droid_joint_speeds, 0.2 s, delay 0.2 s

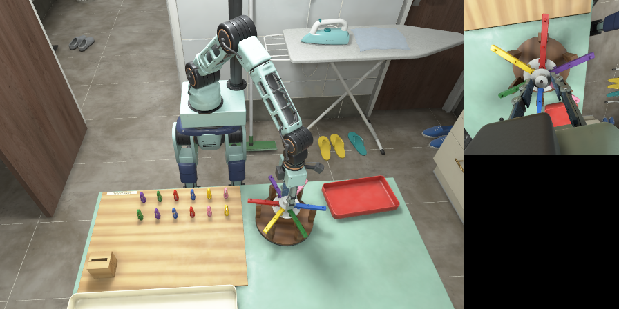R joints -30 38 3 94 -3 49 116, 482 283 147, 1 0 -100, -99 -15 -1, 46. Torso joints 452. Base. Camera 1163 82 1131, -67 1 -74, 4 100 -2

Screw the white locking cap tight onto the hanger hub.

[0.41, 0.05, 0.58, 0.03, -0.47, 0.02, -1.89, 0.67, 0.000, 0.000, 0.000, 0.00]
